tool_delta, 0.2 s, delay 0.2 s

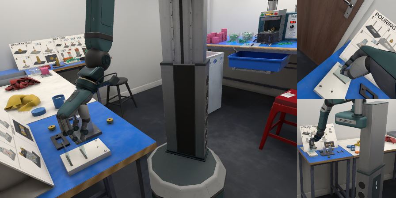R -223 289 441, 5 98 -19, -72 -9 -69, 0, tips 16 40 124, 16 54 125, 6 43 71. Base. Camera 1164, -4 39 92, 99 10 0

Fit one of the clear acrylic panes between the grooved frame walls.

R500501478t501511496i502490496m500500496 B500500500
